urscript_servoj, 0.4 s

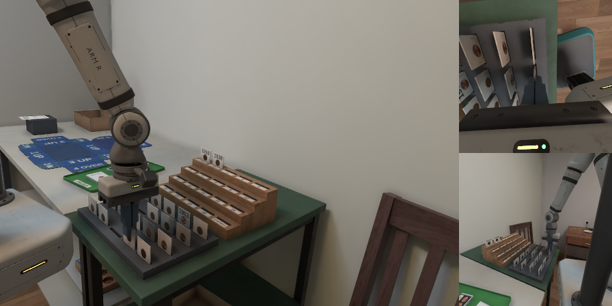R joints -55 15 139 -1 26 68, 253 270 878, 0 -1 -100, -22 -97 1, 1. Torso joints 472. Base. Camera 733 -137 1238, -50 82 -28, 84 54 8
servoj([-0.9539, 0.2643, 2.4323, -0.0108, 0.4560, 1.1904])
rq_move(253)
set_torso([0.472])
set_base([0.000, 0.000, 0.0000])

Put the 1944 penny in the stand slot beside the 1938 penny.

servoj([-1.0090, 0.1750, 2.2838, -0.0003, 0.6882, 0.8515])
rq_move(247)
set_base([0.000, 0.000, 0.0004])
